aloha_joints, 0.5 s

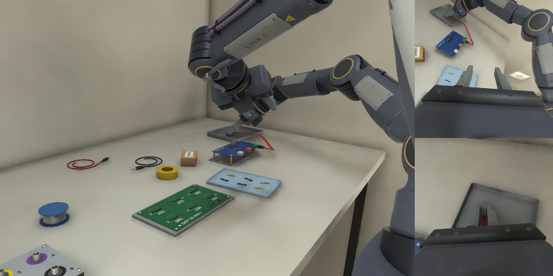R joints 50 57 19 34 8 51 115, 642 -629 825, 69 11 -72, 16 -99 0, 14. L joints -60 46 -37 87 76 63 100, 411 -228 996, -12 -84 -53, -93 -9 36, 50. Torso joints 407. Base. Camera 181 470 1131, 43 -86 -27, -89 -46 3
[-1.052, 0.811, -0.650, 1.516, 1.318, 1.104, 1.747, 0.45, 0.870, 1.000, 0.339, 0.599, 0.148, 0.894, 2.007, 0.13, 0.407, 0.000, 0.000, 0.000]

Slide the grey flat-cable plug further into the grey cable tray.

[-1.052, 0.811, -0.650, 1.516, 1.318, 1.104, 1.747, 0.45, 0.805, 1.072, 0.304, 0.457, 0.119, 0.969, 2.046, 0.00, 0.407, 0.000, 0.000, 0.000]
